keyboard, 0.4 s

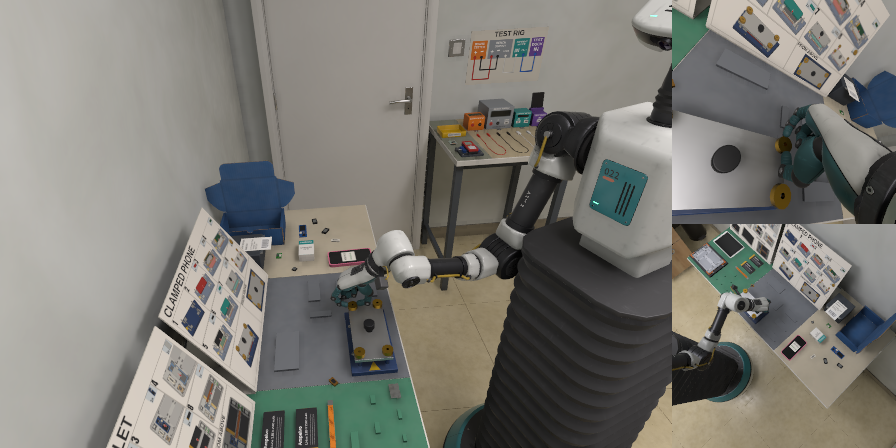R 10 787 811, 0 100 0, -97 0 22, 10, tips 9 30 107, 20 66 108, 6 45 62, -10 43 56, -22 42 51. Base. Camera 839, -2 54 84, 100 4 0

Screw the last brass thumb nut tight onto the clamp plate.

> z9 thumb -5 -12 3 index 0 12 3 little 0 -1 1
